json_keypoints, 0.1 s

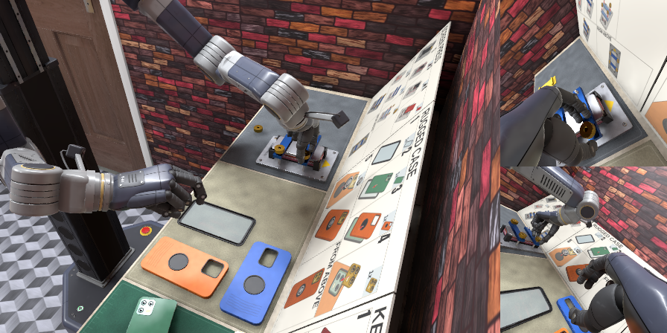R 437 -140 142, 39 35 -85, 63 56 53, 37, tips 15 20 125, 24 73 125, 6 73 125, -10 40 66, -21 39 59. L 560 170 69, 0 0 -100, 1 -100 0, 34, tips 15 -22 124, 24 -72 126, 6 -72 125, -10 -40 66, -22 -39 60. Base. Camera 755 -508 635, -34 67 -66, 91 42 -3
{"right": {"points": [389.8, -182.6, 244.1, 418.8, -156.6, 127.0, 455.2, -124.2, 157.3], "thumb": [15.2, 20.2, 124.7], "index": [23.7, 72.7, 125.2], "middle": [6.0, 72.6, 125.2], "ring": [-9.7, 40.1, 66.4], "little": [-21.0, 38.7, 59.4]}, "left": {"points": [560.4, 170.8, 188.9, 560.4, 143.3, 69.0, 559.9, 197.7, 68.9], "thumb": [14.6, -22.3, 124.1], "index": [23.6, -71.6, 125.6], "middle": [5.8, -71.7, 124.8], "ring": [-9.8, -40.0, 65.9], "little": [-21.5, -38.8, 59.9]}, "base": [0.0, 0.0, 0.000]}

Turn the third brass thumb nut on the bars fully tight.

{"right": {"points": [389.7, -182.2, 244.3, 418.7, -156.1, 127.3, 454.9, -123.8, 157.5], "thumb": [15.3, 20.3, 124.7], "ring": [-9.8, 40.9, 66.0], "little": [-20.7, 38.8, 59.4]}, "left": {"points": [560.4, 171.0, 189.2, 560.0, 143.7, 69.3, 559.8, 197.7, 69.1], "thumb": [14.6, -22.7, 124.1], "index": [23.6, -70.1, 125.6], "middle": [5.8, -70.8, 125.3], "ring": [-9.9, -39.8, 66.0], "little": [-21.1, -38.9, 59.4]}}
